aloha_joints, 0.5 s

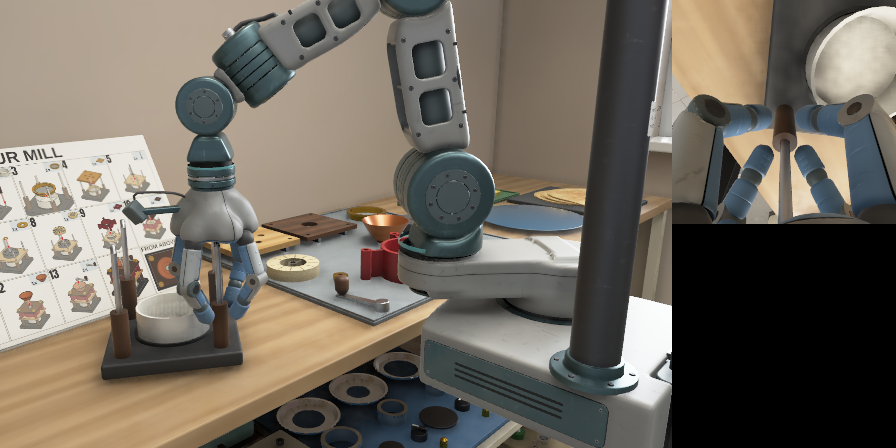R joints -48 -1 3 125 0 52 119, 367 346 86, 0 0 -100, 34 -94 0, 36, tips 0 -28 157, 27 0 157, 0 28 157, -27 0 157. Torso joints 586. Base. Camera -274 786 397, 67 -70 -26, -72 -69 0
[-0.831, -0.021, 0.057, 2.188, 0.001, 0.900, 2.073, 0.23, 0.000, -0.028, 0.157, 0.027, 0.000, 0.157, 0.000, 0.028, 0.157, -0.027, 0.000, 0.157, 0.586, 0.000, 0.000, 0.000]

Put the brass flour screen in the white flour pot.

[-0.833, -0.018, -0.035, 2.090, 0.001, 1.090, 2.073, 0.23, 0.000, -0.028, 0.157, 0.028, 0.000, 0.157, 0.000, 0.028, 0.157, -0.028, 0.000, 0.157, 0.587, 0.000, 0.000, 0.000]
